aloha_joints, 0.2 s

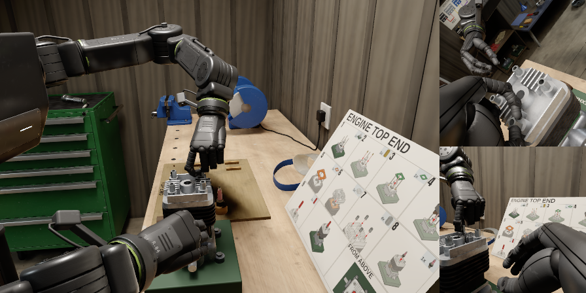R joints 36 55 -47 106 119 -35 -15, 482 -99 175, -18 76 -63, 79 49 36, 11, tips 13 27 105, 18 51 105, 3 51 105, -10 52 102, -23 53 92. L joints 99 42 -107 101 120 -51 -46, 482 77 188, 0 3 -100, 3 100 3, 0, tips 13 -29 90, 22 -45 92, 6 -38 53, -8 -35 48, -18 -34 44. Torso joints 811. Base. Camera 625 -479 462, -18 92 -35, 98 18 -4
[1.735, 0.732, -1.863, 1.758, 2.094, -0.885, -0.797, 0.00, 0.013, -0.029, 0.090, 0.022, -0.045, 0.092, 0.006, -0.038, 0.053, -0.008, -0.035, 0.048, -0.018, -0.034, 0.044, 0.624, 0.960, -0.829, 1.854, 2.073, -0.612, -0.263, 0.13, 0.013, 0.027, 0.105, 0.018, 0.051, 0.105, 0.003, 0.051, 0.105, -0.010, 0.052, 0.102, -0.023, 0.053, 0.092, 0.811, 0.000, 0.000, 0.000]

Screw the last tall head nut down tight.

[1.651, 0.596, -1.766, 1.514, 2.287, -1.265, -1.402, 0.00, 0.017, -0.036, 0.086, 0.017, -0.036, 0.086, 0.006, -0.038, 0.053, -0.008, -0.035, 0.048, -0.018, -0.035, 0.043, 0.626, 0.961, -0.829, 1.856, 2.072, -0.612, -0.260, 0.13, 0.013, 0.027, 0.105, 0.018, 0.051, 0.106, 0.003, 0.051, 0.105, -0.010, 0.051, 0.102, -0.023, 0.054, 0.092, 0.810, 0.000, 0.000, 0.000]
